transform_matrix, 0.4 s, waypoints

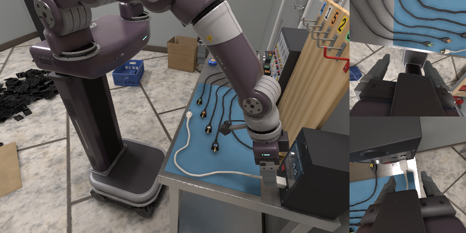R 647 -277 105, 36 1 -93, 2 -100 0, 71. L 372 181 180, 0 0 -100, 0 -100 0, 94. Base. Camera 510 -634 531, -24 72 -65, 95 32 0
right matrix: 0.933 0.024 0.360 0.647 0.023 -1.000 0.008 -0.277 0.360 0.001 -0.933 0.105; gripper: 0.071
left matrix: 1.000 0.000 -0.002 0.372 0.000 -1.000 0.000 0.181 -0.002 0.000 -1.000 0.180; gripper: 0.094
base: 0.000 0.000 0.000

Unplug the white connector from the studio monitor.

right matrix: 0.923 0.024 0.383 0.657 0.022 -1.000 0.008 -0.271 0.383 0.001 -0.924 0.091; gripper: 0.045
left matrix: 1.000 0.000 -0.003 0.372 0.000 -1.000 0.000 0.181 -0.003 0.000 -1.000 0.180
